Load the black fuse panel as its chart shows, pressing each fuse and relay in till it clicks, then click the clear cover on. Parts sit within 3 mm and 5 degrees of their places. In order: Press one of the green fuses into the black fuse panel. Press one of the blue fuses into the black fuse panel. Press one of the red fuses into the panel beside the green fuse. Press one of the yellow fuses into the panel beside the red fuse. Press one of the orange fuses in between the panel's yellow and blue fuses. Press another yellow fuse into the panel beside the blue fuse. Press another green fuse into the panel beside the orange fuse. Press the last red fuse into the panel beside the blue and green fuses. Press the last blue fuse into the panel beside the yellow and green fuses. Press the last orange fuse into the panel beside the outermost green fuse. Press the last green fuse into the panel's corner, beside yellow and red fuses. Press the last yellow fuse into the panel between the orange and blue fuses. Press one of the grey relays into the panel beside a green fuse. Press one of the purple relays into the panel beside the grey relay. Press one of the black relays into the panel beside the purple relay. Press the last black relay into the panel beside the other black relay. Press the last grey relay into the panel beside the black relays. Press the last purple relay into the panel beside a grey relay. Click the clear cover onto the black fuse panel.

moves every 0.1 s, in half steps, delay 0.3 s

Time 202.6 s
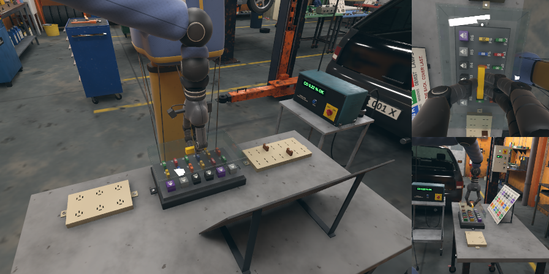C535 R493621406499600501464499593008t500485675i515515678m485515677e394496402

hold
R502498504
R502498504m500478490
hold
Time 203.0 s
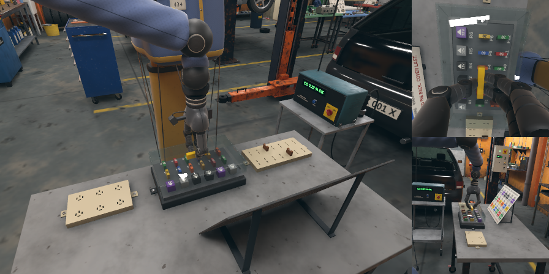C535 R493626406500600501464499593008t500485675i515515678m485515677e394499402

hold
hold
hold
R502502504
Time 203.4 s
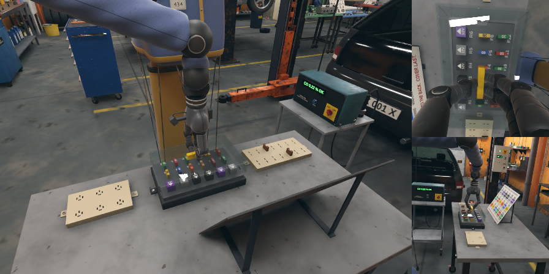C535 R493626406500600501464499593008t500485676i515515678m485515677e394499402

R502510504500502500500
R500512504
R499510503
R501510502
R502510504
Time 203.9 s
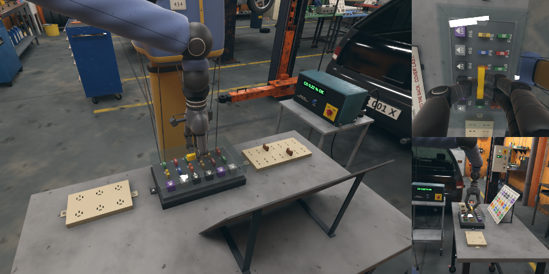C535 R493628406500600501464499593008t500485676i515515678m485515677e394500402

R502506504
hold
hold
R501504502
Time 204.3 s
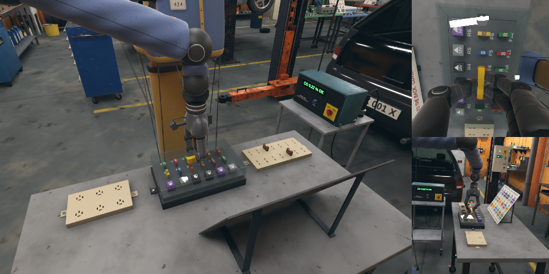C535 R493631406500600501465499593008t500485676i515515678m485515677e395502402

R501512502
R501518502
R502518504
R502520504
hold
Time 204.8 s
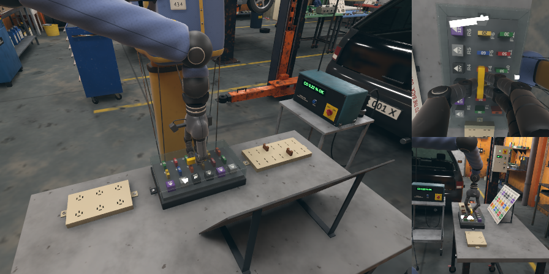C535 R493633406500600501465499593008t500485675i515515678m485515677e395504401

hold
R499508503t500514494i500488496m500489496
R499500503t500499500i500499500m500499500e496498502
R501498502t500498500i500501500m500501500
